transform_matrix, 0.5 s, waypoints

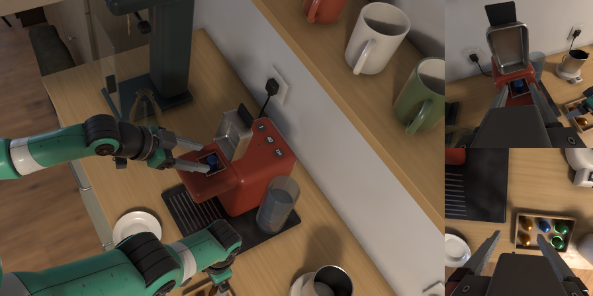R 380 -117 72, 0 0 -100, 0 -100 0, 80. L 449 89 260, 79 -19 -59, -24 -97 0, 47. Base. Camera 135 -366 1146, 35 43 -83, 87 -49 11
right matrix: 1.000 0.000 0.000 0.380 0.000 -1.000 0.000 -0.117 0.000 0.000 -1.000 0.072; gripper: 0.080
left matrix: 0.569 -0.239 0.787 0.449 -0.141 -0.971 -0.193 0.089 0.810 -0.001 -0.586 0.260; gripper: 0.047
base: 0.000 0.000 0.000

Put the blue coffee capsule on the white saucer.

left matrix: 0.569 -0.239 0.787 0.476 -0.141 -0.971 -0.193 0.083 0.810 -0.001 -0.587 0.241; gripper: 0.046
